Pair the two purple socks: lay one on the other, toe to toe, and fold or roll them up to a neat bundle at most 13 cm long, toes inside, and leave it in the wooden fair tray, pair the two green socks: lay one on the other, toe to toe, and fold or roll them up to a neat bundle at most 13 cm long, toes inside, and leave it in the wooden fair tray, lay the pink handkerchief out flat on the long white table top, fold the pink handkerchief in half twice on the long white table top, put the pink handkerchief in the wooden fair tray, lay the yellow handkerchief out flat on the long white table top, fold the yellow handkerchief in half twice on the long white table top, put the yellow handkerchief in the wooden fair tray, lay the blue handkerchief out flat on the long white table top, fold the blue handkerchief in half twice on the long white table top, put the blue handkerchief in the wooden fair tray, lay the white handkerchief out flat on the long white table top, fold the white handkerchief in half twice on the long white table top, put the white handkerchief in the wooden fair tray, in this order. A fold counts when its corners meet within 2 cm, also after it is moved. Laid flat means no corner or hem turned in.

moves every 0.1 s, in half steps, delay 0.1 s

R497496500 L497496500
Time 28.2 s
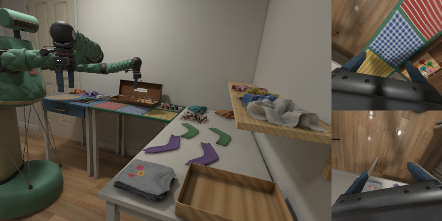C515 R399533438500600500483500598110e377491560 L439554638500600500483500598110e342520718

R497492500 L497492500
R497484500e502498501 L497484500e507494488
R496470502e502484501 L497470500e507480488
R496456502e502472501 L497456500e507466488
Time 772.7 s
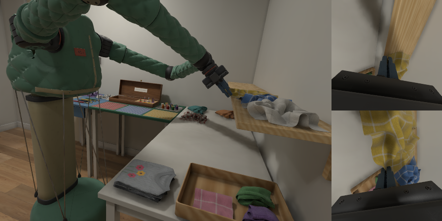C515 R575526448567570475566429475003e447448382 L588526487567570475565428475003e509513618

R489478507e507496511 L495478516
R487478510 L491478521
R482476513498500499500 L486474527499504502500
R476474517 L482474535497506503500
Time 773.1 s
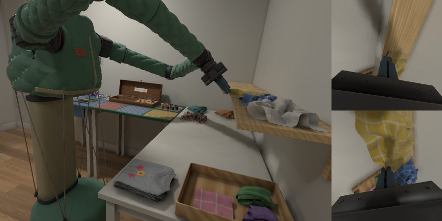C515 R573523450567570475565428475003e447446382 L587523491567570475565428475002e508512620

R468474520 L476474542496506505500e490488538
R461474523 L471474546498506506500
R458478523 L465476546499506504500
R457484522 L462484541499506504500
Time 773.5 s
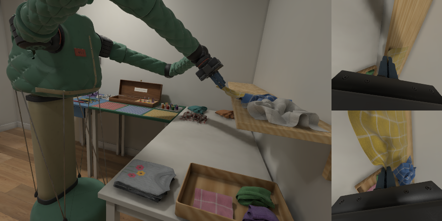C515 R566518456567569475565428476003e445442381 L582518502563572470566430473002e505509633

R454490522503500503500 L458490536499506504500
R451494522504500508500e502498501 L455494530501506506500
R447498521504500511500e502494504 L451498529502504507500
R444498522502500510500 L447496527502504507500
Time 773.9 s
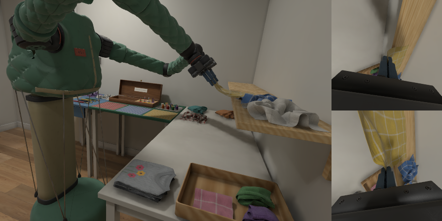C515 R558516460565572476567431475003e443440380 L574517508560574468568432471002e501508640

R442500520504500508500 L446498526502504507500
R445498520504500508500 L447496521502504507500
R448502517504500508500 L448502520502504507500e488498521
R448508517502500507500 L448508520502502507500e488498521
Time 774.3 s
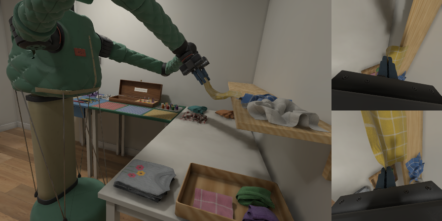C515 R546517465561576478572435473003e441438379 L563517514555577467570436468002e498508647

R448516517502500507500 L448516520503500505500e488504518
R449522515502500507500 L449522518503500505500e487510516
R459526513502500507500 L459526513502500507500e490512510
R471528507503502505500 L472528509502500507500e493512505
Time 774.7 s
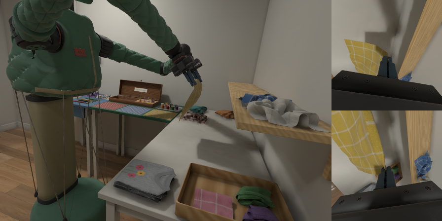C515 R536521468557579479575439472003e440439378 L553521518552579468572440467002e494507653

R485532503502502504500 L485532503
R493536499502500504500 L493534499502500504500
R498542499e517528508 L500540497
R503544497502500504500 L503544497503500503500
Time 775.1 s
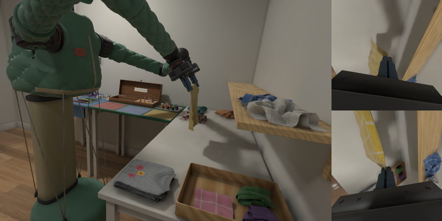C515 R534528469554582480576442471003e442442377 L551528519549582469575443466002e492509655

R507548495 L507548495503500503500
R509548495500500503500 L509546495
R507532495 L507530495
L500508497500500500500
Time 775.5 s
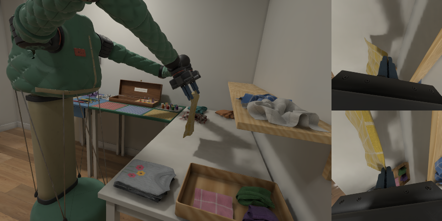C515 R536539468552583480578444471003e445449379 L553539518548583470575444465002e492514654

hold
hold
L497496500
hold
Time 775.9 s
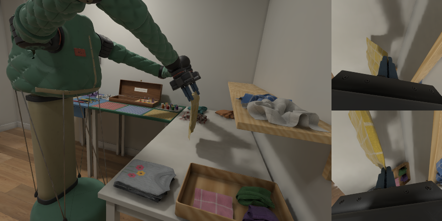C515 R536539468552583480578444471003e445449379 L553539518548583470575444465002e492514654

hold
hold
hold
hold
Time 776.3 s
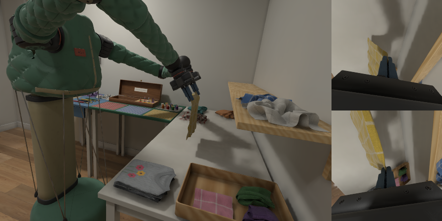C515 R536539468552583480578444471003e445449379 L553540518548583470575444465002e492514654

hold
hold
hold
hold
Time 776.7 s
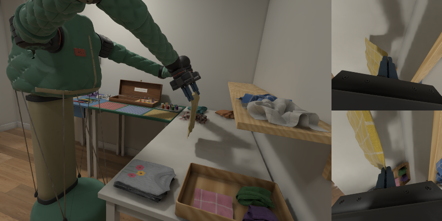C515 R536539468552583480578444471003e445449379 L553539518548583470575444465002e492514654

hold
hold
hold
hold
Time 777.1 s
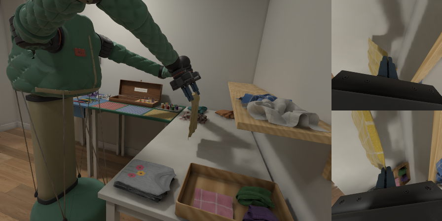C515 R536539468552583480578444471003e445449379 L553539518548583470575444465002e492514654

hold
hold
hold
hold
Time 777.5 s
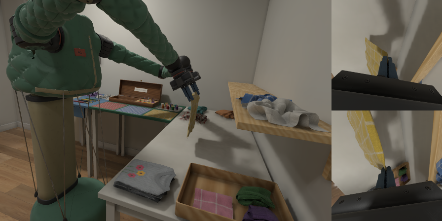C515 R536539468552583480578444471003e445449379 L553539518548583470575444465002e492514654

hold
hold
hold
hold
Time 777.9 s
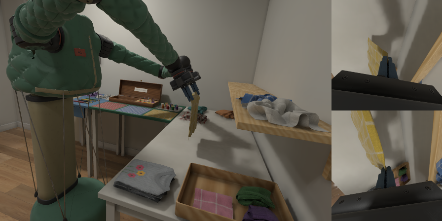C515 R536539468552583480578444471003e445449379 L553539518548583470575444465002e492514654

hold
hold
hold
hold
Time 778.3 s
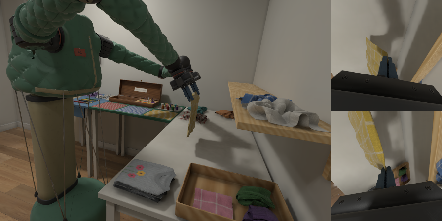C515 R536539468552583480578444471003e445449379 L553539518548583470575444465002e492514654

hold
hold
hold
hold
hold
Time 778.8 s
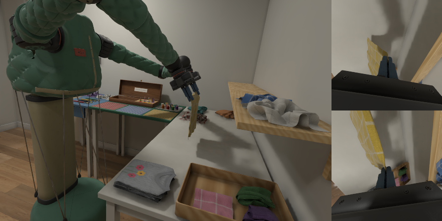C515 R536539468552583480578444471003e445449379 L553539518548583470575444465002e492514654

hold
hold
hold
hold
R522500489 L520498491e512500482
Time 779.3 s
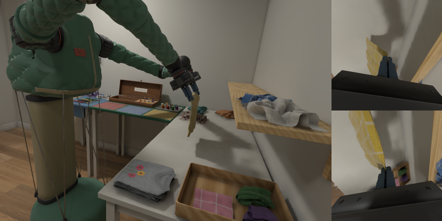C515 R536539468552583480578444471003e445449379 L553539518548583470575444465002e492514654

R545504482 L545502482
R555506480 L555504480
R551506482e516516513 L550504479
R542502483e516512515 L544500484
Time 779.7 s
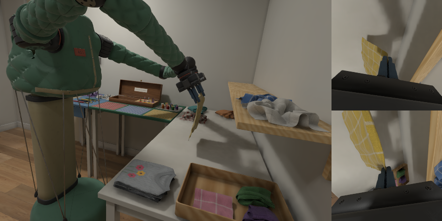C515 R547541465552583480578444471003e447451380 L564541515547583470576444465002e495515648

R534500486501498498500e516514515 L534500486
R530500488 L529500490
R526498487 L526498490
R523500488 L523500490
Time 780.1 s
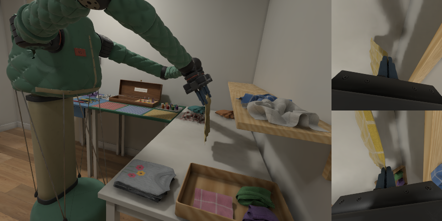C515 R553542462552583481578444471003e448451381 L570541512547583470575444465002e497515645

R522502489 L520502491
R516504493 L516502493
R508504496 L508502496
R493508499 L494508501
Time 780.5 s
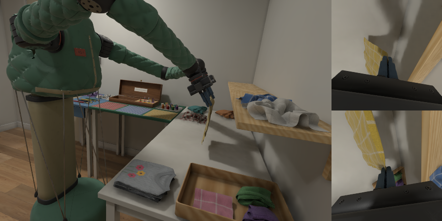C515 R558543461552583481578444471003e449453382 L575543511547583470575444465002e498516642

R479514504 L481516505
R467522509 L467524509
R459530513 L459528513e489510514
R450536514 L452536515
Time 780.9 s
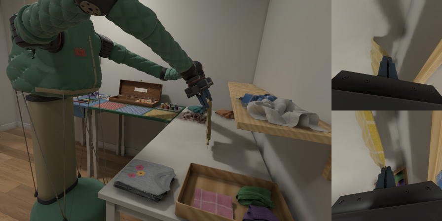C515 R553548463553583481578444471003e449456381 L570548513548583470575444465002e496518645

R446542516e507526503 L446540516
R442546518 L442546518
R438552519 L439550518
R438556517500502503500 L437556518500502503500
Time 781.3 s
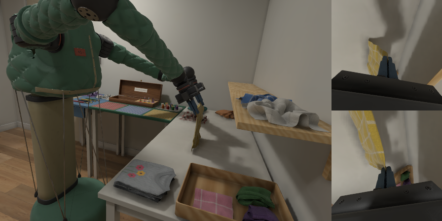C515 R541558466553583481578444471003e449460380 L558558517548583470575444466002e490521652

R439560518 L439560518499504504500
R442562518500502503500e511542509 L442562518496504505500e473520524
R439566518502502504500e511544509 L441564519498504506500e473520524
R442562518e509546508 L442562518499504504500e474518523
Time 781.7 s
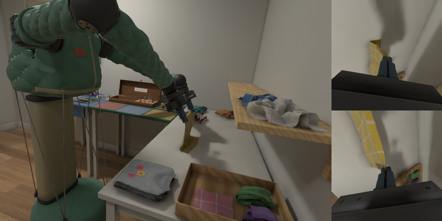C515 R529571470551584481578446470003e450468381 L546571521544584468576446464002e484525659

R441564516e508550506 L441564516499504504500
R443560516502500501500 L443560516
R446558516 L446556516
R446556516 L447556519
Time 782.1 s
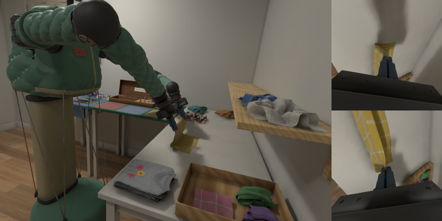C515 R519583474550585481579447469003e450475381 L536583524542584466577447463002e479528663

R449554515 L448552517e476518514
R449548515 L449548515e480512512
R452540515 L452540515
R456530513 L457530512
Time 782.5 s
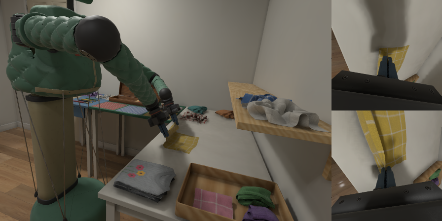C515 R509594477550585481579447469003e451484382 L526594528542584467577447463002e473531667

R459524513e505524509 L459524513
R460520511e505520509 L460520511
R463516511e505518509 L463514511
R465512508 L464512510
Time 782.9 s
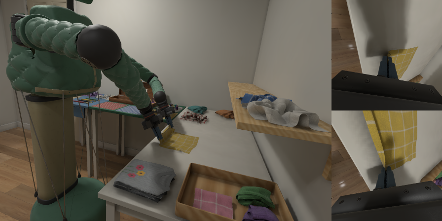C515 R501600480550585481579447469003e451490383 L517600530542584466577447463002e469533670

R468506508 L470506509
R479502504 L481502505
R492500501
hold
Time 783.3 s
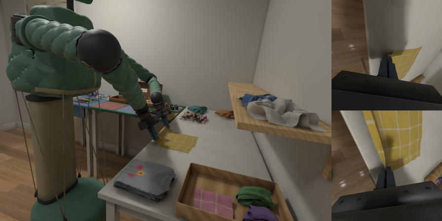C515 R496601482550585481579447469003e451493384 L512601532542584467577447463002e466534672

hold
L498496499
hold
R489498501 L492496501
R478498505 L483498505
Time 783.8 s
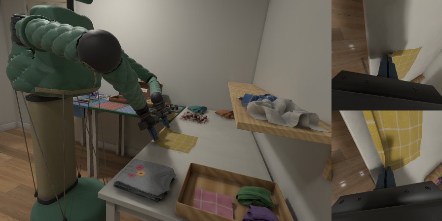C515 R496602482550585481579447469003e451493384 L513601532542584467577447463002e466534672

R470498509499502502500 L478498505
R470498509 L479498506
R474498507 L482498506
R481498505498500499500 L485500503
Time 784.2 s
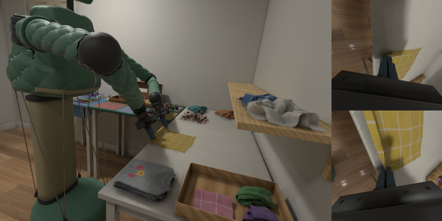C515 R490602483549585480579447468003e452495385 L509602533542584467577447463002e464534674

R486498502498500499507 L489498501500502500508e503496500
R492498501 L494498501e506494499
R494498501500500500517 L497496500500500500518
L494498501
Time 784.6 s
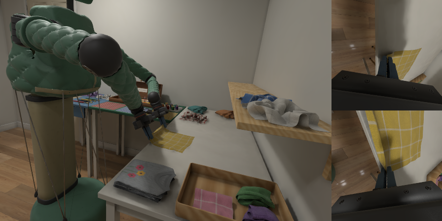C515 R488602484549585480579447469019e452495385 L507602534542584466576447463019e464533674

R490494502500500500503 L490494502500500500503
R481490505e503498503 L483488505
R475482506500500500503e503494503 L477482507500500500503
R475476506e503490503 L475476508
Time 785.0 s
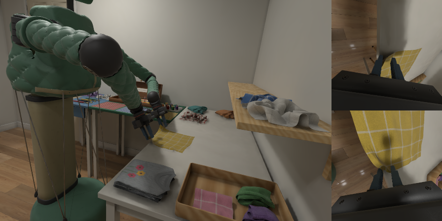C515 R486601485549585480579447469026e452495385 L505601535542584466577447463026e463532676

R480470502503500503500e498484496 L482472506502500501500
R494470498504500508500 L493470499504504508500
R510468490504500514496 L508468491506506512496
R523464488506500515500 L520462485506506515500
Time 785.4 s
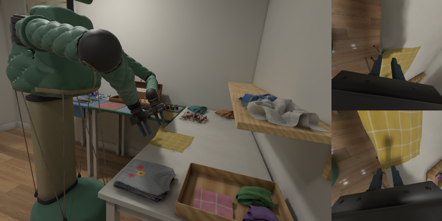C515 R483595485546587481581450468026e451490383 L503595535538586467578451461026e465529676

R533460481506500515497 L528460479506504515494
R543458478506500515500 L537456473506506515500e546486465
R541462481506500512500 L533462478506504512500
R522478489 L517476488
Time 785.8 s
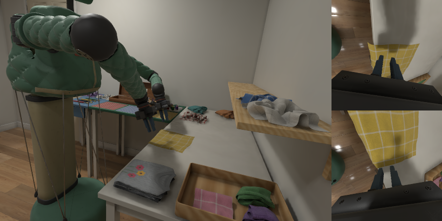C515 R490589482537592484585460467020e449483380 L509589532529591469581460457020e471527672

L500494497
hold
hold
hold
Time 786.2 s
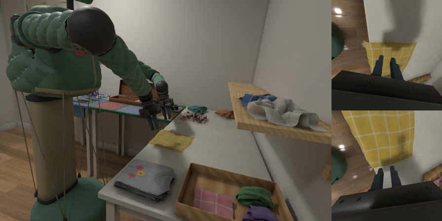C515 R493586481535593486586463466020e448480378 L511586530526592470582463456020e473526670

hold
R498502499 L500500497
hold
hold
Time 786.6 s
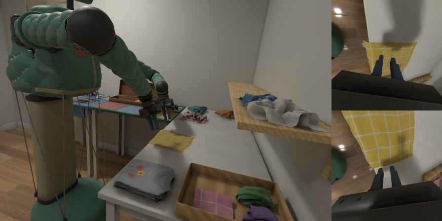C515 R493587481535593486586463466020e448481378 L511586530526592470582463456020e473526670

R497496497
hold
R504498495500500500497 L505498497500500500497
R535504482502500504500e502492501 L541504481505498504500
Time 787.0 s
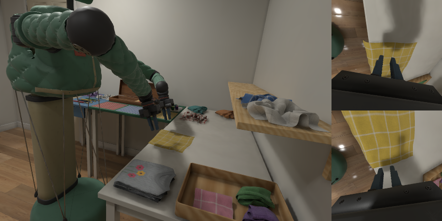C515 R493586481535593486586463466017e448481378 L512586530526592470582463456019e473526670

R569510466504500511496 L579510463508496509494
R582512458507500513500 L593512454510494510500
R578516460507498513497 L588516458511494512497e555520419
R569514466506498512500 L576514463512494510500e552512423
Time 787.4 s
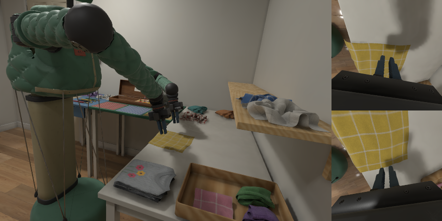C515 R507589474527596489589471465009e447479377 L527589523521595476585470457010e480529659

R559512471506500512500 L566512469511494509500
R547514476506500512500 L553514476511494509500
R538518482504498511500 L543518481511494509500
R534520484503498505500 L536520480
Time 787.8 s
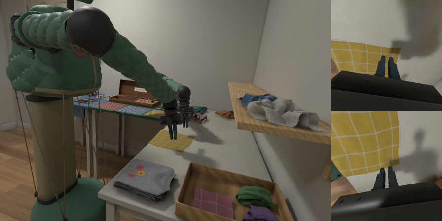C515 R521594468517598493592482465009e448482378 L542594517513598485589482458010e491532643

R530522485502500501503e513522518 L532522482502498501503
R526524487500500500503e513524518 L527526486500500500503
R520526491500500500503e513524518 L523526488500500500496
R515530491 L516528490
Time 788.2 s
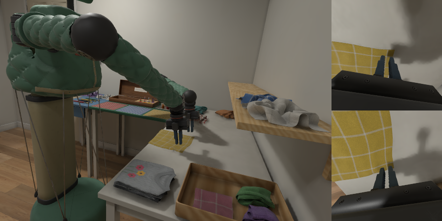C515 R527600465516599494592483465012e450485381 L549600513512598486590484459007e492535637

R509526495501500498496 L511524493
R503516497 L503516497
hold
R497498497498500499500
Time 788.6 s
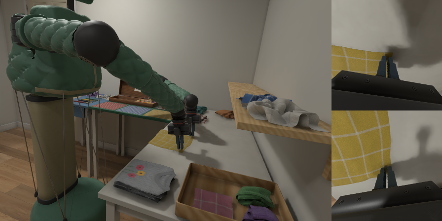C515 R528604465516599494592483465007e450487381 L550604512512598486590483459006e492536635

hold
R497498500
hold
hold
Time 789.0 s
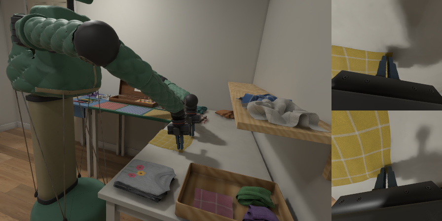C515 R528604465516598494592482465007e450487382 L550604513512598486590483459006e492536635

hold
hold
hold
R497494500 L497494500
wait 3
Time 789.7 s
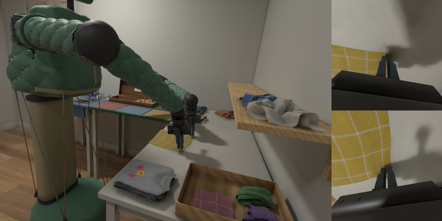C515 R528604465516598494592482465007e450487382 L550604513512598486590483459006e492536636

hold
L497498497
R498500499 L497500497
hold
R497500500 L497500500
R497500500 L497500500
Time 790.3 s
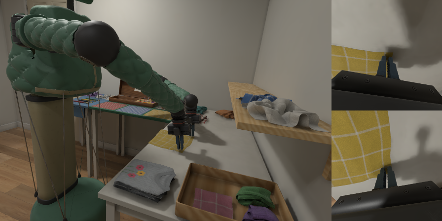C515 R528604465516598494592482465007e450487382 L550604513512598486590483459006e492536635

L497500500
R498500499 L498500499
L498498499
hold
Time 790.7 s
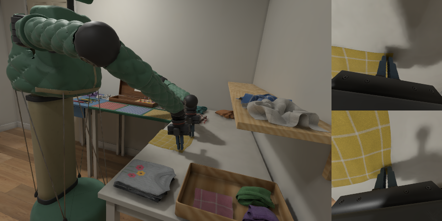C515 R528605465516598494592482465007e450488382 L550605513512598486590483459006e492537635

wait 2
R496498499 L498498499
R496500499 L498500499
hold
R498500499 L496500499
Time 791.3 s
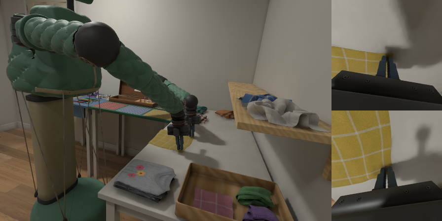C515 R528605465516598494592482465007e450488382 L550605513512598486590483459006e492537635

R498500499 L496500499
L497502500
R497500500
L498498499
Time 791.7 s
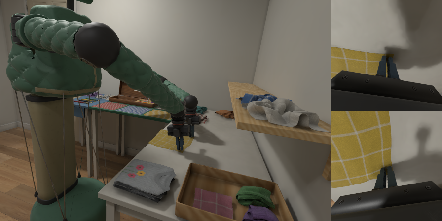C515 R528605465516598494592482465007e450488382 L550606513512598486590483459006e492537635

R498498499
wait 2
R497498500
R497500500
L498500499
R497500497
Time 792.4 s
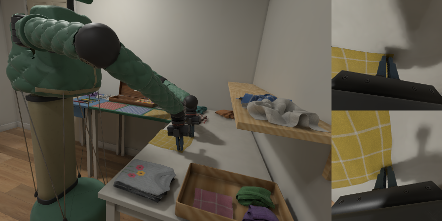C515 R528606465516598494592482465007e450489382 L550606513512598486590483459006e492537635

hold
hold
R498502499
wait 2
R501500498 L500498500
R510500498500498500500 L506498499
R517500498 L513500500500498497500
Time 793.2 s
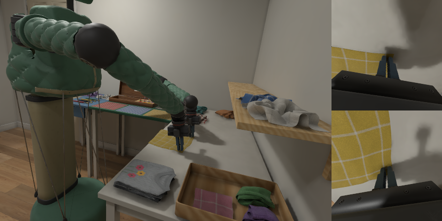C515 R529606465516598494592483465007e451489382 L550606513512598486590483459006e492537635

R518500497500498500500 L513498500
R518500497501498498500 L513498500500496500500
R519500495501496498500 L513498500
R519498495 L513498500
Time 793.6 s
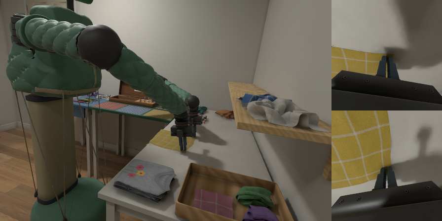C515 R534606465516599495593483467007e452490384 L554606513512598487590483461006e493537634

R519500495500498500500 L513498500500498497500
R519500495500498500500 L513498500
R518498497 L513498500501498498500
R518498497498496499500 L513498500500496500500
